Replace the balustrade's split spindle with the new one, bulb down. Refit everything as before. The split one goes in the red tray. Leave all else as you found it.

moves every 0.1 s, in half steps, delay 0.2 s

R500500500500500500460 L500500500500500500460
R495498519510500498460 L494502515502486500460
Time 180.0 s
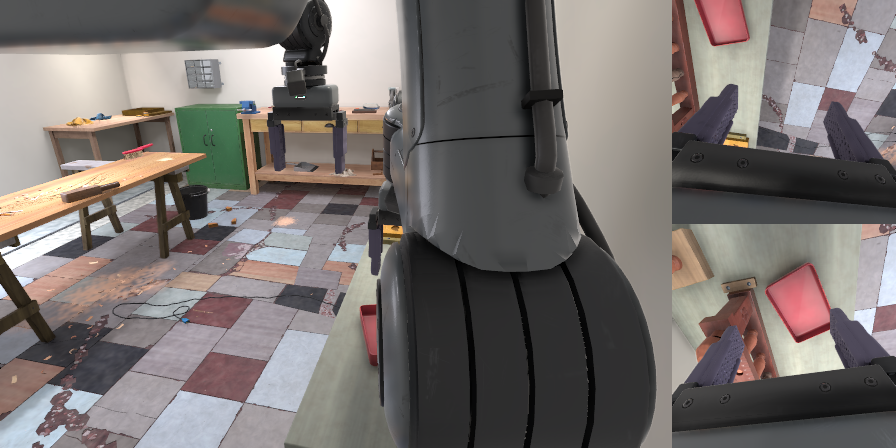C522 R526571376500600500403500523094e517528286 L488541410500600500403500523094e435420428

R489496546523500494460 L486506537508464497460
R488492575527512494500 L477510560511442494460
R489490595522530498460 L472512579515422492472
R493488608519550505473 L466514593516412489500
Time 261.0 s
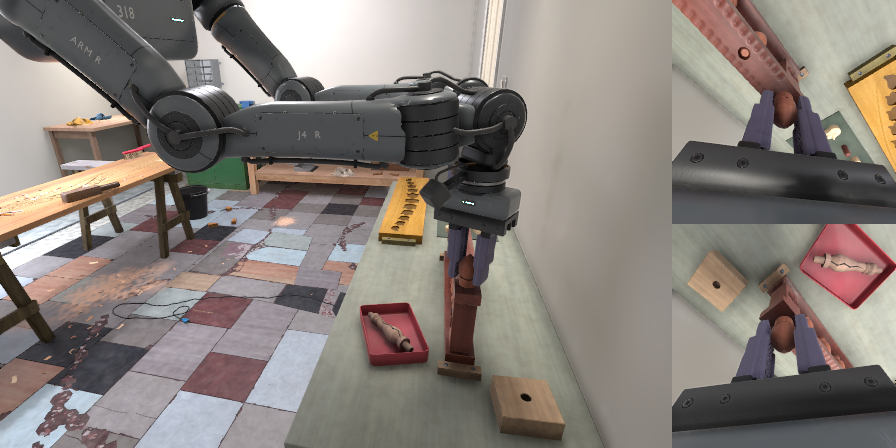C522 R545571372500600500440500580025e455518377 L563571448500600499472500596025e479518481

R504500499502614500500 L502500500500612500500
R504500499502614500500 L502500500500612500500
R504500499500612500500 L502500500500614498500
R504500499500612498500 L502500500500612498500e519484507
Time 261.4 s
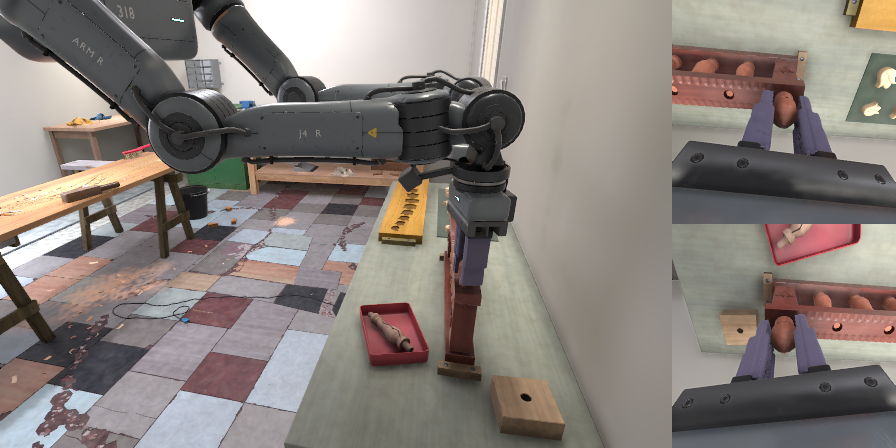C522 R545571372499600500529500596025e455518379 L563571448499600500560500580025e481517482

R504500499500612498500 L500500500500612500500
R504500499500612500500 L500500500500612500500
R504500497500612500500e523476515 L500500500500612500500
R504500497500612500500 L500500500500610500500
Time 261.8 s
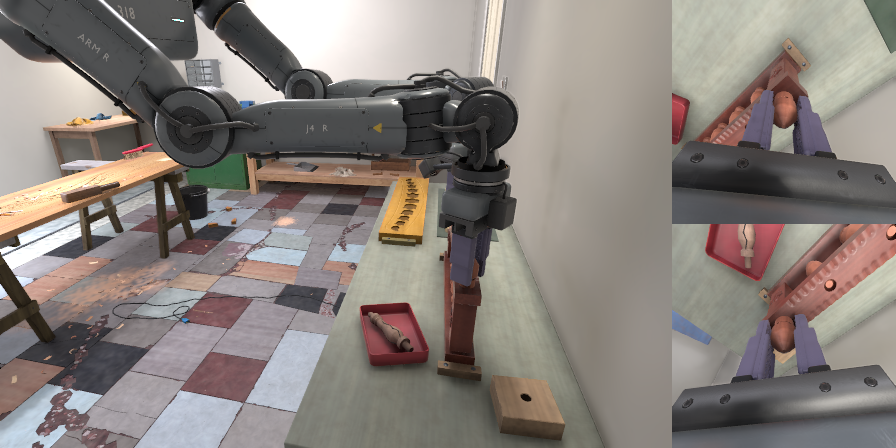C522 R545571372500600500585500552025e457516381 L563571448500600500598500519025e485513483

R502500498500612500500 L500500500500608500500
R502498498500612500500 L500500500500608500500
R502498498500614500500 L500498500500608498500
R502498498500614500500 L500498500500608498500
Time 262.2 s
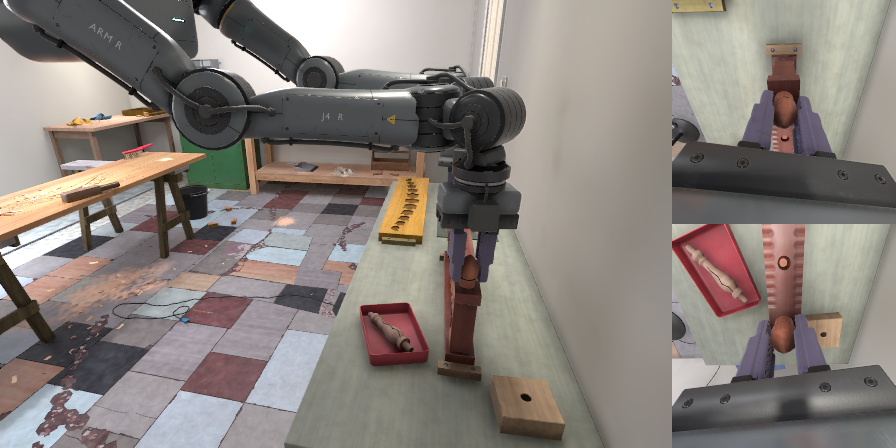C522 R545571372500600500596500473025e462511384 L563571448499600500580500440025e492506485

R502498498500612500500 L500498500500608498500
R502498498500612500500 L500498500500610500500
R500498498500604500515e511482508 L500498500500602500515
R500498498500566500500 L500498502500562500500
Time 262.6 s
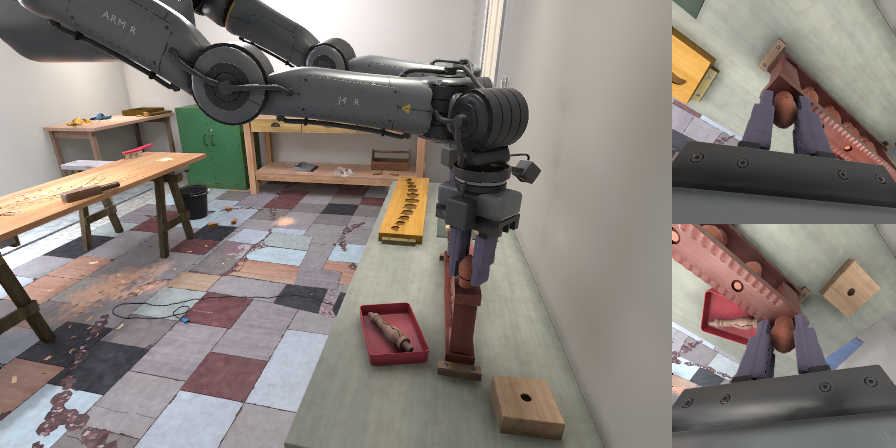C522 R545571372500600500545500410025e468502388 L563571448500600500509500400025e497498487

R500498498500526500500 L500498502500520500500
hold
hold
hold
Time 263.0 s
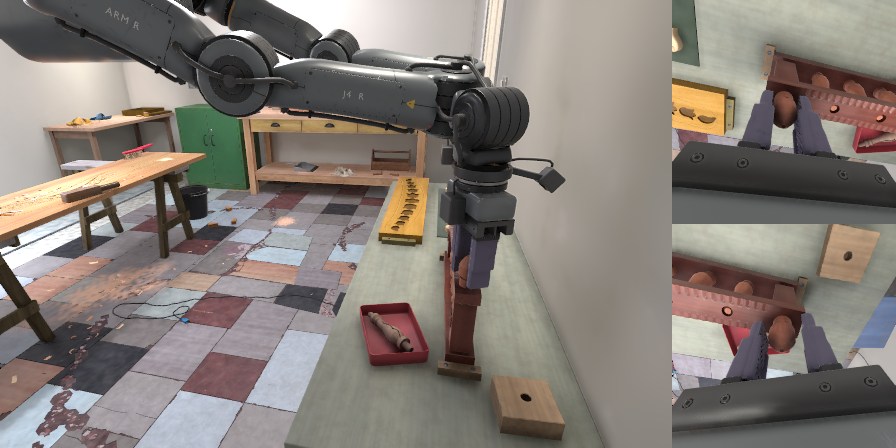C522 R546571372500600500516500401040e468502388 L563571447500600500481500402025e498496487

hold
hold
hold
L500500498500500500500
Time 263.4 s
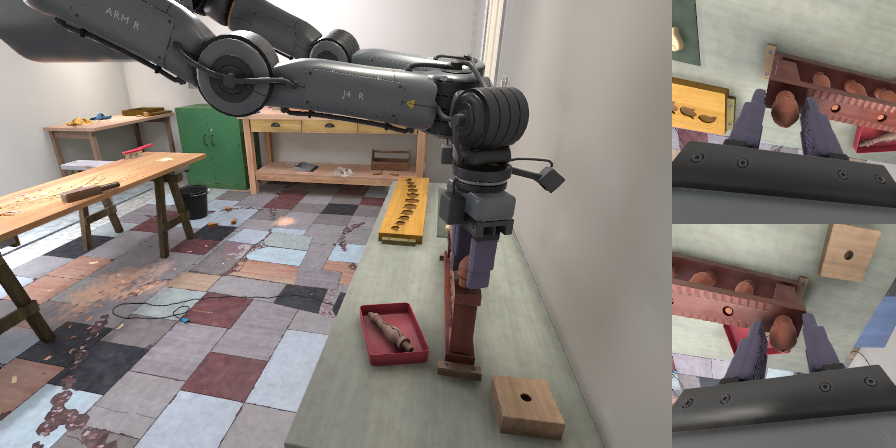C522 R545571372500600500516500401040e468502388 L563571448500600500481500402040e498496487

hold
hold
hold
R500500500500454500500 L500500500500454500500
R500500500500408498500e480532487 L500500500500408500500e484528501
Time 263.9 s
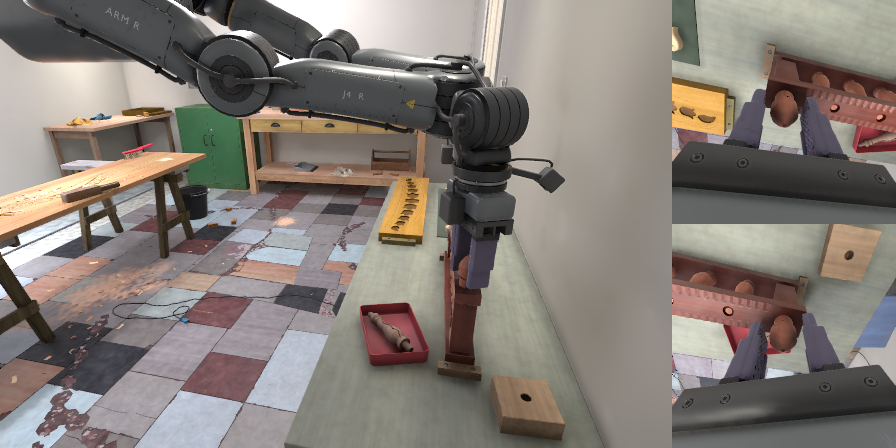C522 R546571372500600500521500402040e468502388 L563571448500600500486500401040e498496487

R498502500500392500500 L500502500500392500500
R498502500500392500500 L498502500500390500500
R502498500500392500500 L502500500500392498500
R500500498500392500500 L500502500500392500500
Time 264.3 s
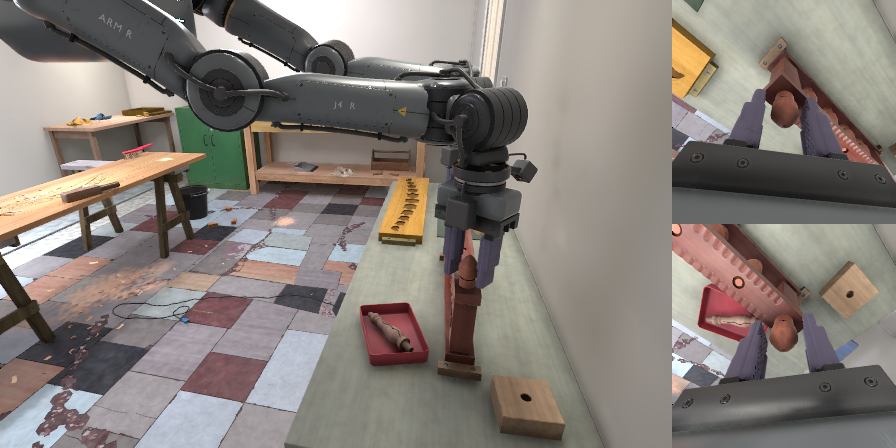C522 R546571372500600500580500439040e464508385 L563571448500600500554500416040e495502486

R500502500500392500500 L498502500500392500500
R500502500502392500500 L500500498500392500500
R500500500502392500500 L500500500500392500500
R500500498500392500500 L500500500500392500500
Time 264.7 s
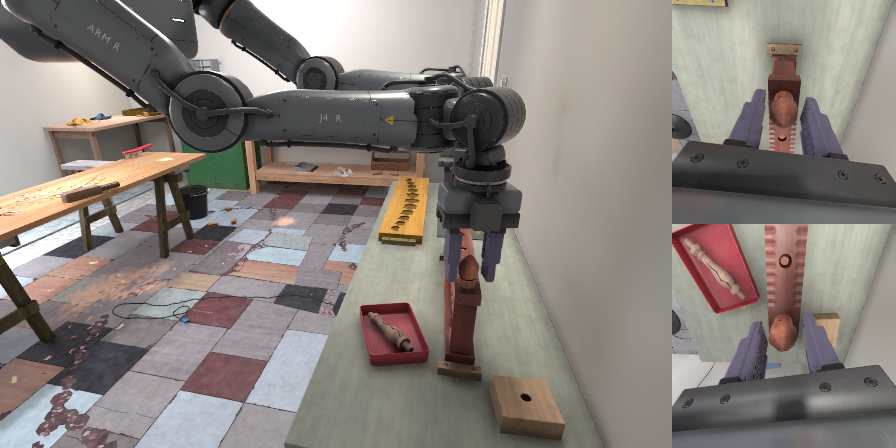C522 R545571372500600500596500528040e459514382 L563571448500600499600500493040e489510484

R500500500500392500500 L500500500502392500500
R500500502500392500500 L500500500502392500500
R500500500502392500500 L500500500500392500500
R500500500502392500500 L500502500500392500500
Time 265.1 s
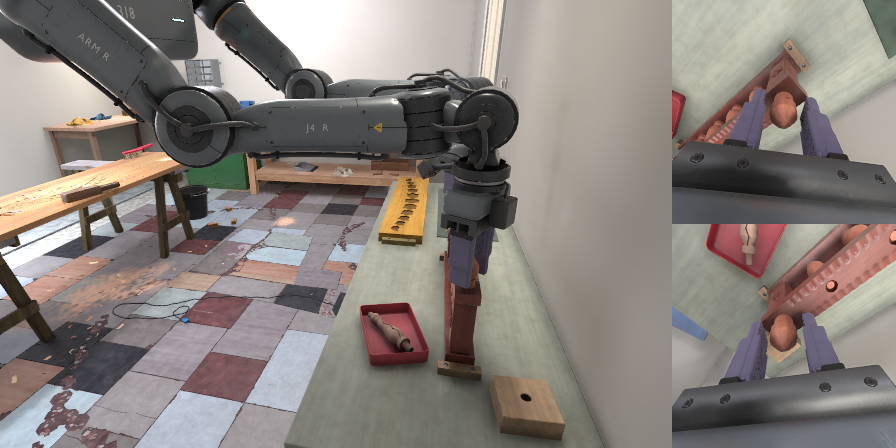C522 R545571372500600499553501585040e456518380 L563571448500600500579500561040e483515482

R500500500500392500500 L502500500500392500500
R502500500500392500500 L500500500500392500500
R500500500500392500500 L500500500500392500500
R500500500500392500500 L500500500500392500500
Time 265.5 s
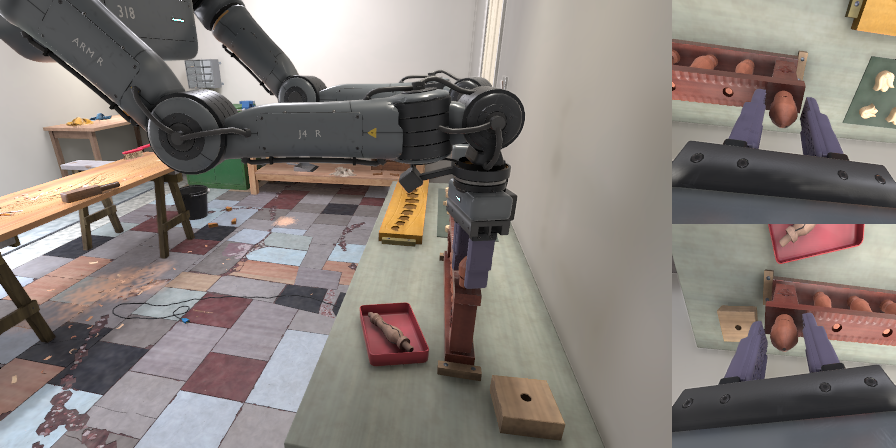C522 R546571372500600500473500596040e455518378 L563571448500600499508501600040e480518481

R500500500500392500500 L500500500502392500500
R500500500500392500500 L500500500502392500500
R500498500500392500500 L500500500500392500500
R500498500500392500500 L500500500500392500500
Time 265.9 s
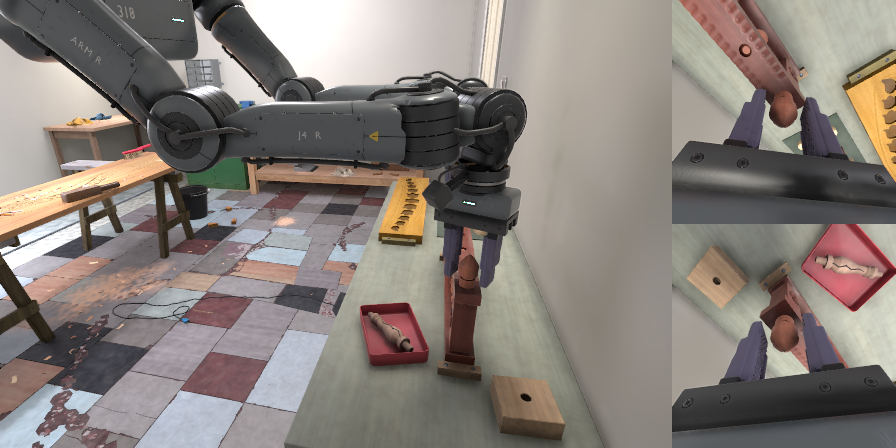C522 R545571372501600499407501536040e456517376 L563571448500600500425500566040e479518480

R502500500500392502500 L500500500500392500500
R502500500500392502500 L502500500500392500500
R500500500500392500500 L502500500502392500500
R498500500500392500500 L500500500502392500500
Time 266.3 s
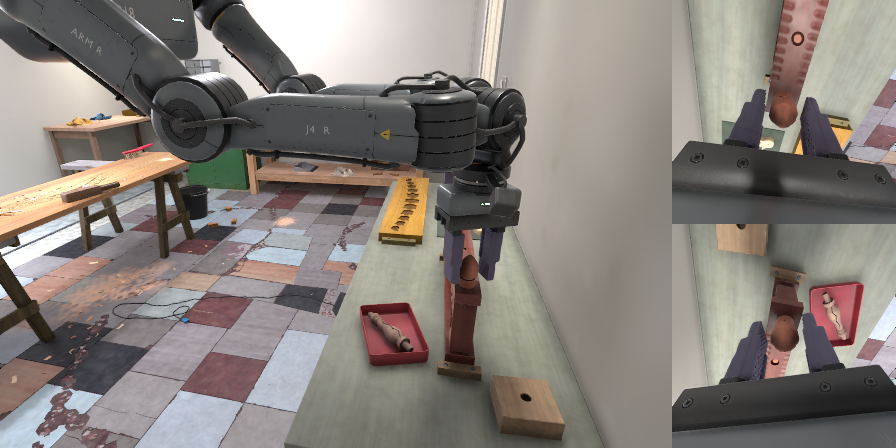C522 R546571372500600499406500465040e461512373 L563571448500600499400500500040e480516478

R500500500500392500500 L500500500500392500500
R502498500502392500500 L500500500500392500500
R500500500500392502500 L500500500500392500500
R500500498500392502500 L500500500500392500500
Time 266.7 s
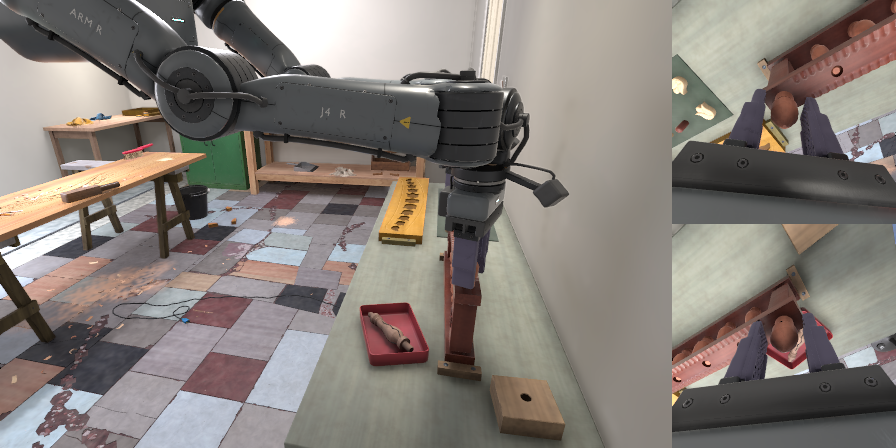C522 R546571372501600500472500404040e465505368 L563571448500600499441500419040e483511473

R500500500500392500500 L500500500500392500500e512466474
R500500500500400500500 L500500500502400502500
R498500502500438502500 L498500500502438502500
R502498500502478500500 L500498500500478500500
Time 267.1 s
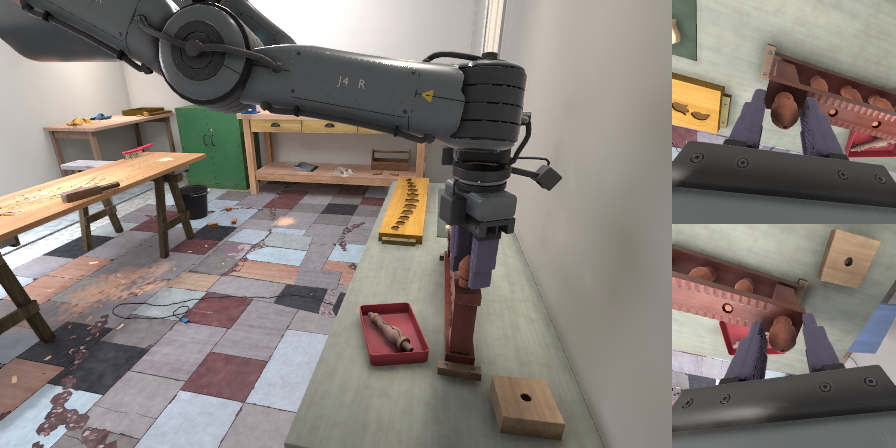C522 R545571372500600499541499409040e469497365 L563571448500600500507500400040e486503467

R500500500
R498502500500502500460 L500502498500502500460
R500500500
hold
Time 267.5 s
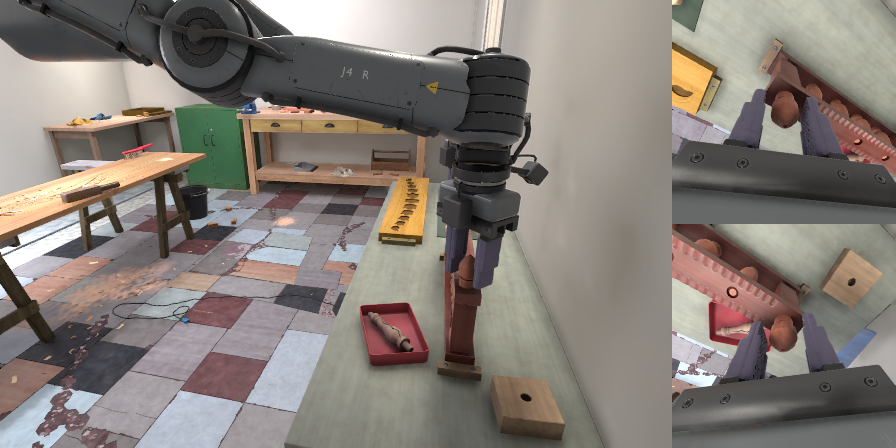C522 R545571372500600500550500413040e469496364 L563571448500600500517500401040e486502466

hold
hold
hold
hold
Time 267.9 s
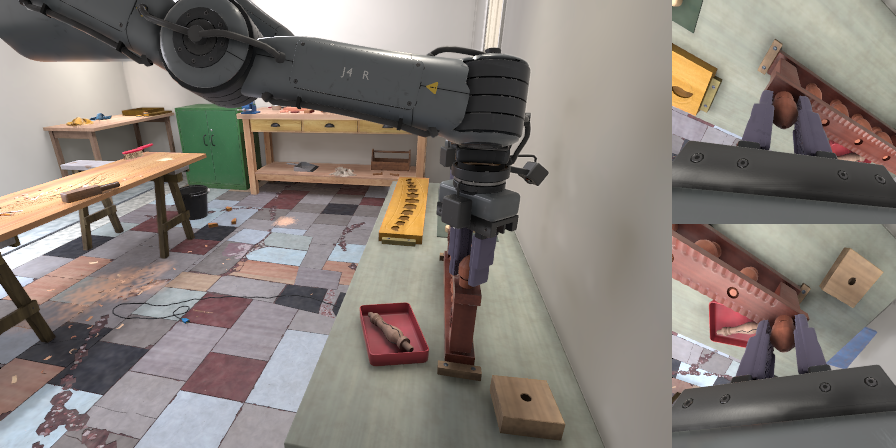C522 R545571372500600500549500413025e469496364 L563571448500600500516500401025e486502466

hold
R502500500500546500500e495514505 L500500502500546500500e494518513
R502500500500592500500 L500500502500592500500
R502500500500608500500 L500500502500608500500
R502500500500608500500e484532515 L500500500500610500500
R502500500500610500500 L502500500500610500500
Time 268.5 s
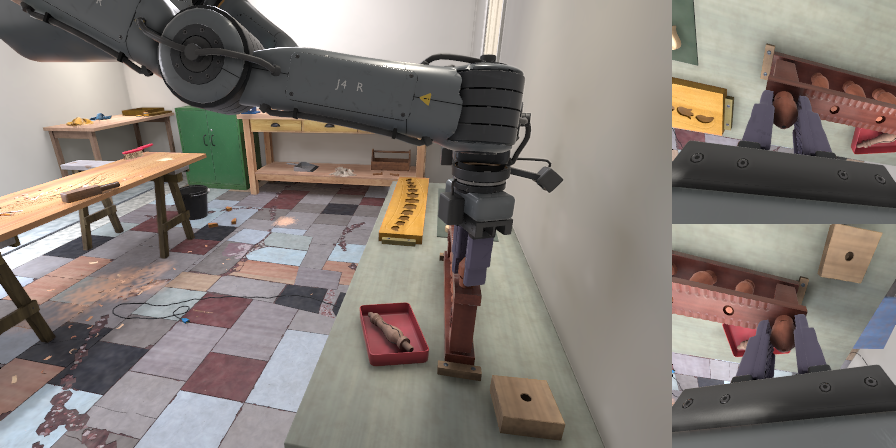C522 R545571372500600500487500401025e468500366 L563571448500600500454500411025e485507469

R502500500500612500500 L500500500500610500500
R502500500500610500500 L500500500500610500500
R502500500500608500500 L500500500500610500500
R502500500500608498500 L500500500500610500500
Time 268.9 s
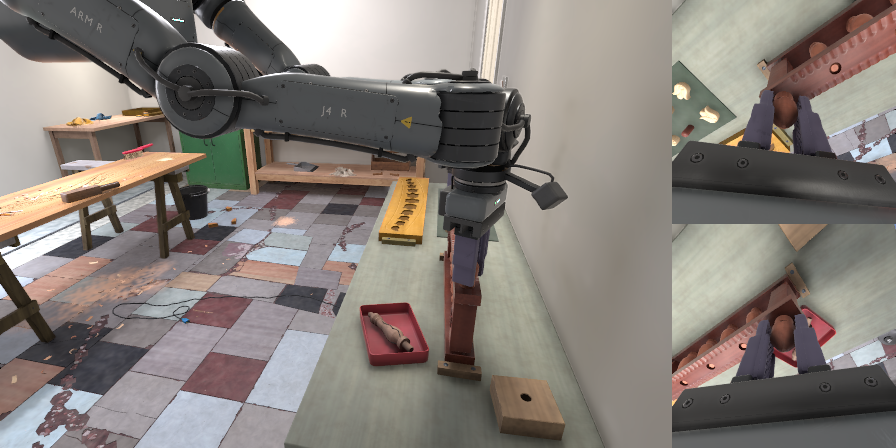C522 R545571372500600500418500443025e463508370 L563571448500600500403500475025e482513475

R502500500500610500500 L500500500500610500500
R502500500500610500500 L500500500500610500500
R502500500500608500500 L500500500500610500500
R502500500500608500500 L500500500500610500500
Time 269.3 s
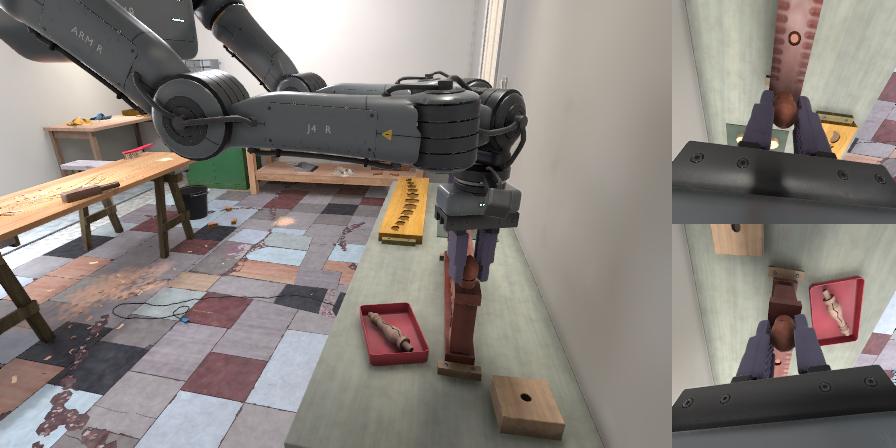C522 R545571372500600500403500522025e459514375 L563571448500600500416500554025e480517479

R502500500500608500500 L500500500500610500500
R502500500500608500500 L500500500500610500500
R502500500500608500500 L500500500500610500500
R502500500500610500500 L500500500500610500500
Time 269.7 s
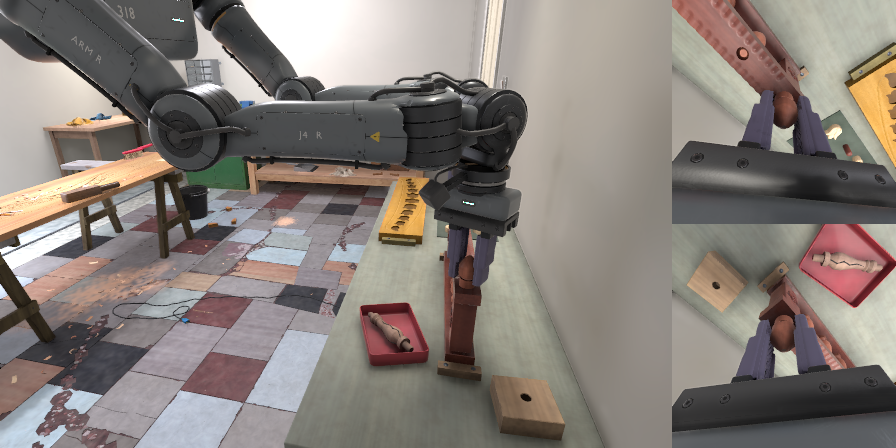C522 R545571372500600500442500581025e456517377 L563571448500600500473500596025e479518481

R502500500500608500500 L500500500500610500500
R502500500500608500500 L500500500500610500500
R502500500500608500500 L500500500500610500500e517486507
R502500500500608500500 L500500500500610500500
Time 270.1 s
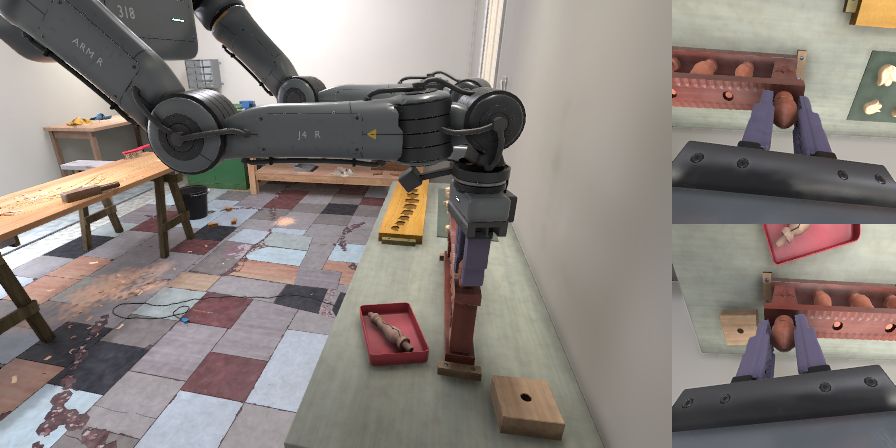C522 R545571372500600500521500598025e455518379 L563571448500600500553500585025e481517482

R502500500500608500500 L500500500500610500500
R502500500500610500500 L500500500500610500500
R502500500500610500500 L500500500500608500500
R502500500500608500500 L500500500500608500500
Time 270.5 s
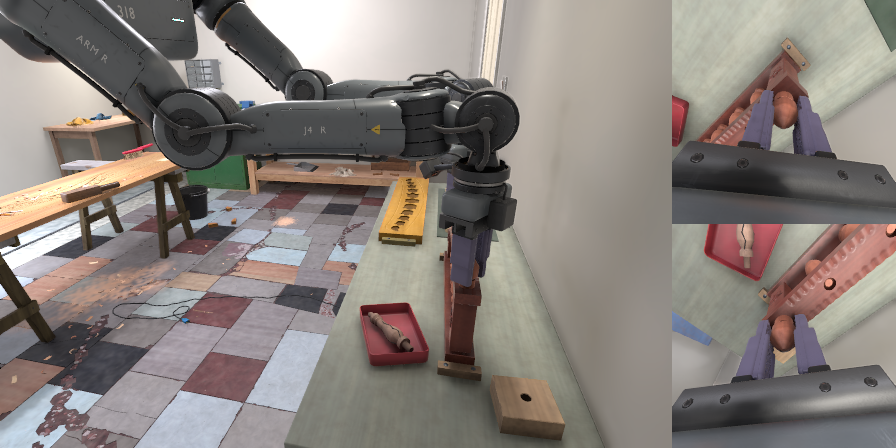C522 R545571372500600500586500551025e456517380 L563571448500600500598500518025e485513483

R502500500500608500500 L500500500500608500500
R502500500500608500500 L500500502500608500500
R502500500500608500500e530466519 L500500502500608500500
R502500500500608500500 L500500502500608500500
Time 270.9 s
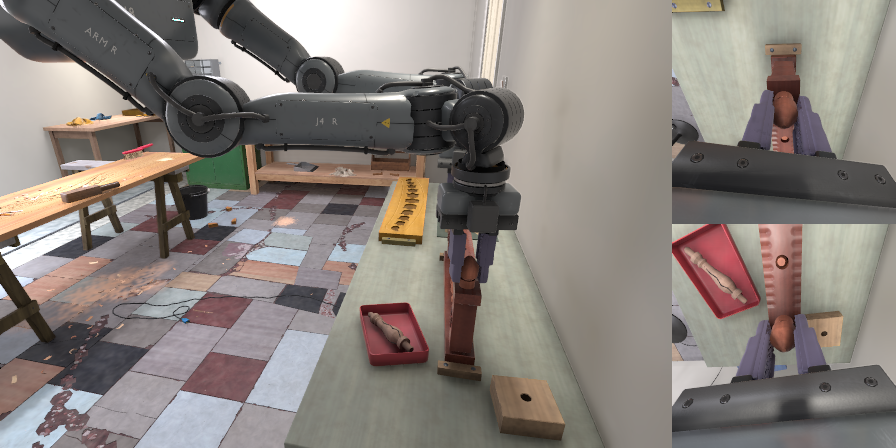C522 R545571372500600500592500461025e460513383 L563572447500600500573500432025e492506486

R502500500500608500500 L500500502500608500500
R502500500500608500500 L500500502500610500500
R502500500500600500515 L500500502500602500515
R502500500500562500500 L500500502500562498500
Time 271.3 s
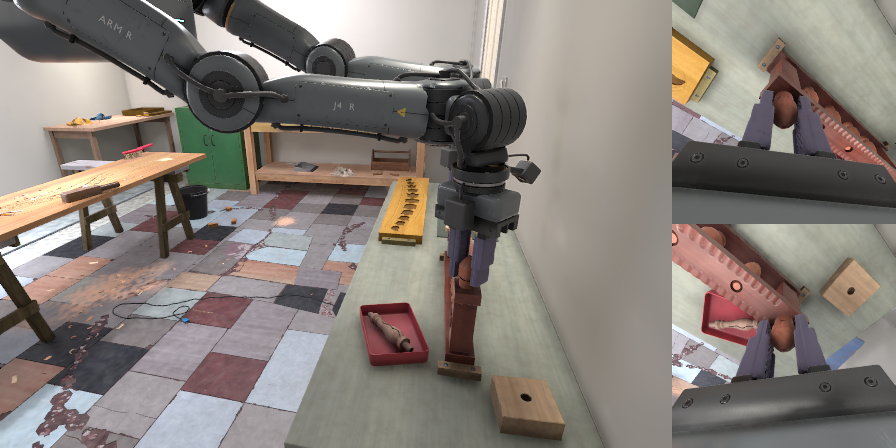C522 R545571372500600500543500410025e466505388 L563572447500600500509500400025e497498487

R502500500500522500500
L502500500500502500500
hold
hold
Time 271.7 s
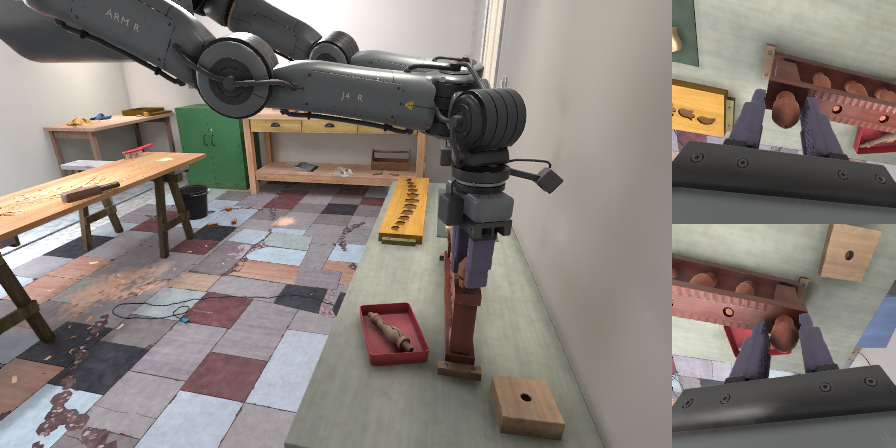C522 R546571372500600500516500401040e468502389 L563572448500600500481500402040e498497488

L500500500
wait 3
R500500500500456500500 L500500500500456500500
R500500500500412500500e481528485 L500500500500412500500e486524498
R498502498500396500500 L498500500500396500500
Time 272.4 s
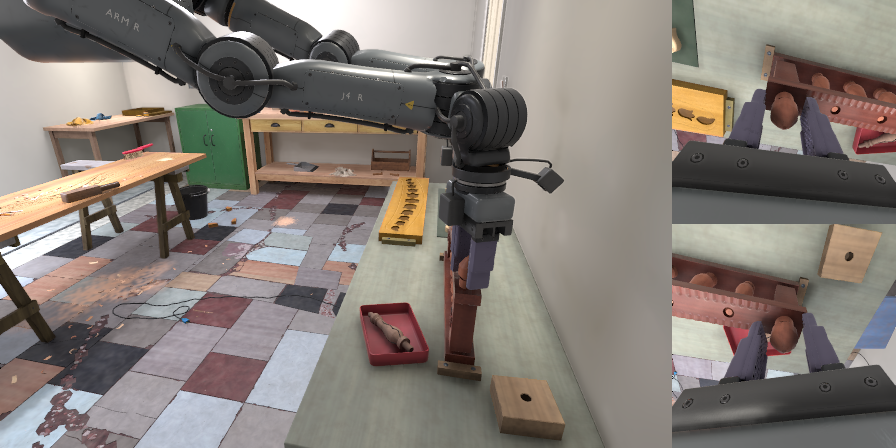C522 R546571372501600500529500404040e468503388 L564571448500600500494500400040e498497488

R498502500500396500500 L498502500500396500500
R500500502500396500500 L500500500500396500500
R500500500500396500500 L500500500500396500500
R500500500500398500500 L500502500502396500500e470536489
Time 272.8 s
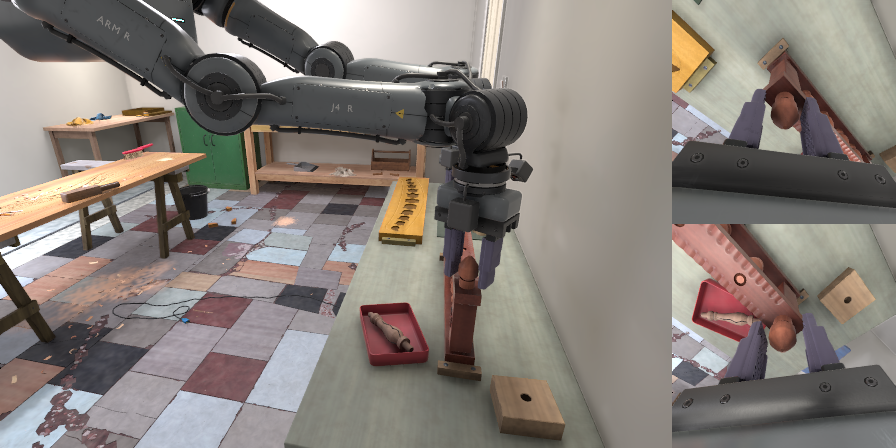C522 R546571372500600500584500445040e463510385 L563571448500600500559499419040e494503487

R500500500500398500500 L500502500502396500500
R500500500502396502500 L500500498500396500500
R500500498502396502500 L500500500500396500500
R500500498500398500500 L500500500500398500500
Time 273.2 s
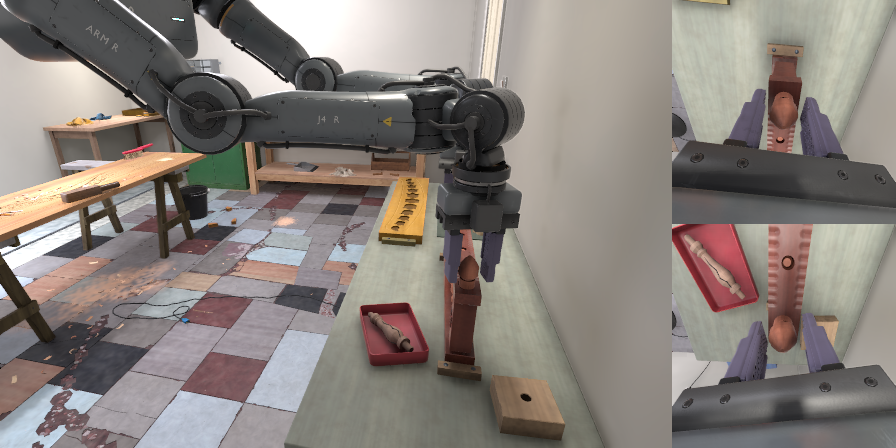C522 R545571372500600500595501531040e458515381 L563572448500600500600500496040e487511484

R500500500500398498500 L500500500500398498500
R500500502502396500500 L500500500500396498500
R500500500502396500500 L500500498500398500500
R500500500500398500500 L500500500502398500500
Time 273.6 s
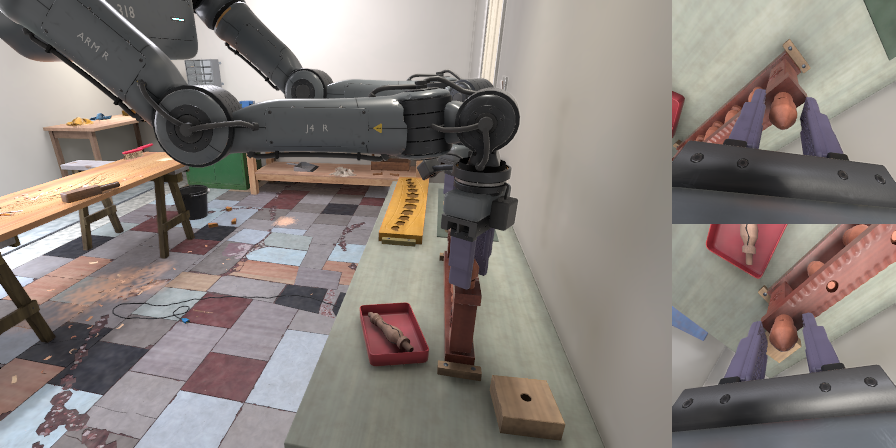C522 R545571372500600500554500584040e456517379 L563572448500600500579500561040e482516483

R500500500500398500500 L500500500502396500500
R500500500500396500500 L500500500500396500500
R502500500500396500500 L502500500500398498500
R500500500500398500500 L500500500500396500500
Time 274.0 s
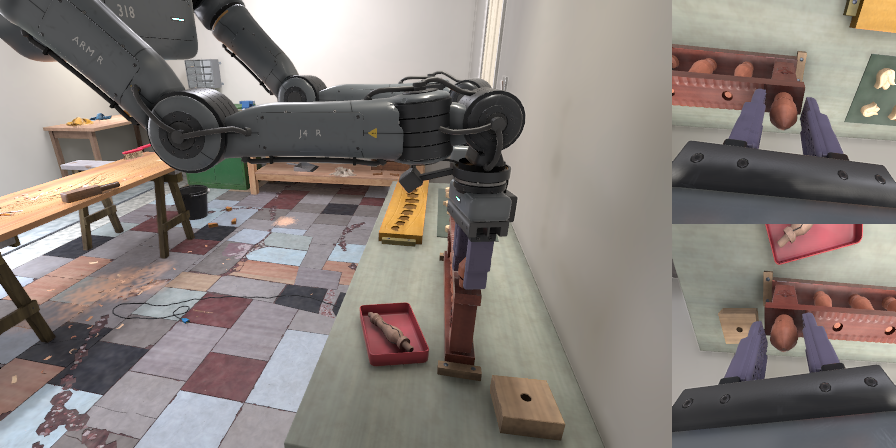C522 R545571372500600499468501595040e455518378 L563571448500600500502500600040e480518481

R500500500502398500500 L500500500500396500500
R500500500500396500500 L500500500500398500500
R502500500500396500500 L500500500500398500500
R500500500500396502500 L500500500500396500500
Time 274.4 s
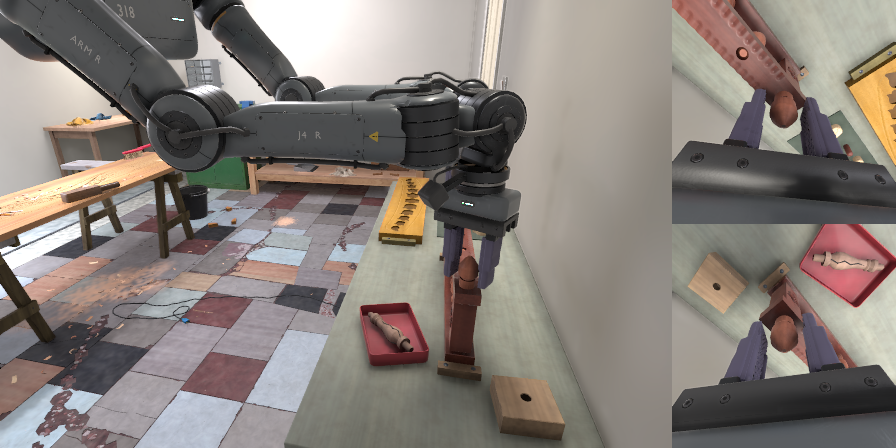C522 R545571372500600500415500553040e457516376 L563572448500600500438500578040e479518480

R500498500500398502500 L502500500502396500500
R500500500500398500500 L502500500502396500500
R500500500502396500500 L500500500500398500500e506490487
R500500500500396500500 L498500500500398500500
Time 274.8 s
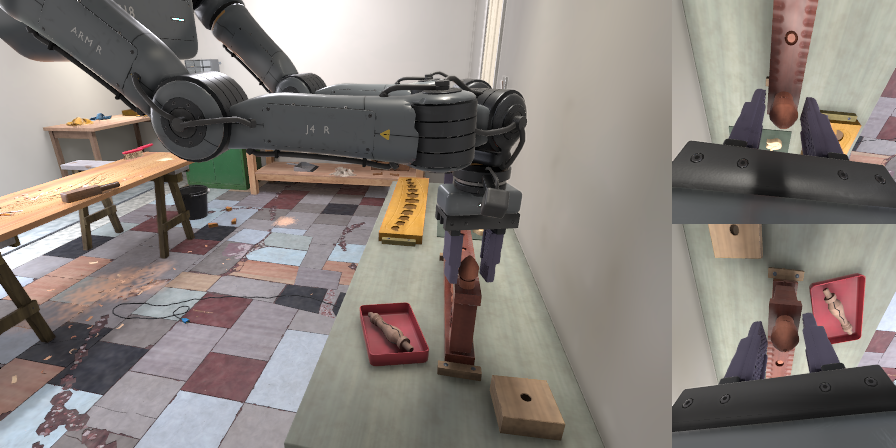C522 R546571372500600499403500476040e461511373 L564572448500600500401500511040e481515477

R500500500500398500500 L500498500500396500500
R500500500500398502500 L502498498502396500500
R500500498500398502500 L500500500502396500500
R500498500502396500500 L500500500500396500500
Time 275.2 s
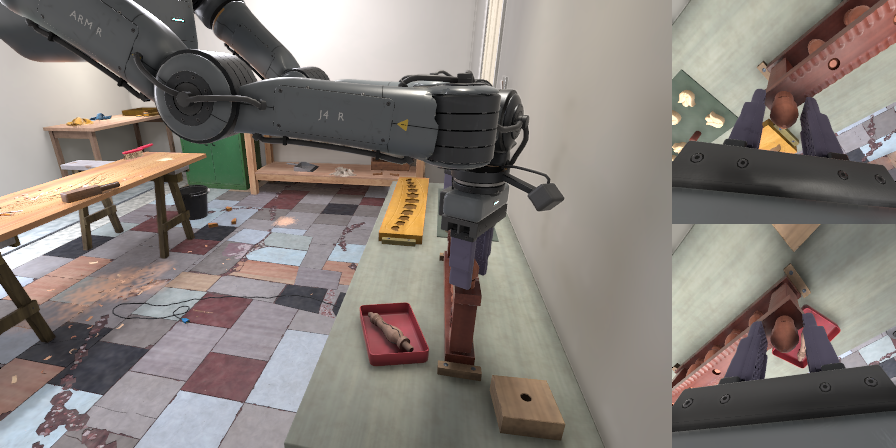C522 R545571372500600499449500414040e466504368 L563572448500600499423500437040e483511473

R500500500502396500500 L500500500500398500500
R500500500500396500500e511476492 L500500500500398500500e513470478
R500498500500404500500 L500500500502404500500
R500500500500440502500 L498500502502440502500
